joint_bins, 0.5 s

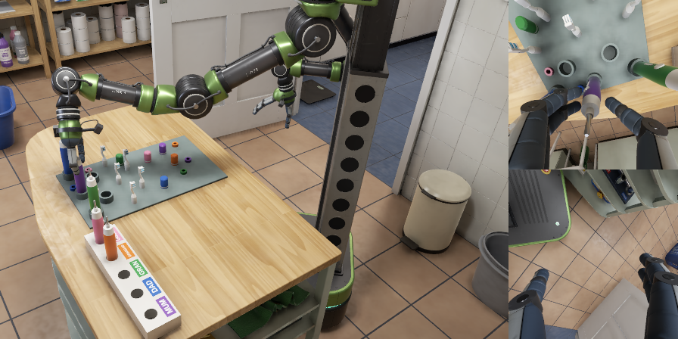R joints -1 -48 138 0 -109 0, 185 -219 760, 37 0 -93, 93 0 37, 126, tips 0 -75 146, 12 74 147, -12 74 147. L joints 19 54 53 -38 -103 -100, 691 491 947, 2 -5 -100, -32 94 -5, 34, tips 0 26 145, 12 -25 146, -12 -25 146. Torso joints 566. Base. Camera 103 1579 1806, 6 -80 -59, -99 -12 6

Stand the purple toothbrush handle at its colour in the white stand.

128 128 128 128 128 128 255 128 128 128 128 128 128 128 128 128 128 127 128 128 128 128 53 128 127 129 128 128 129 128 128 129 128 128 128 128
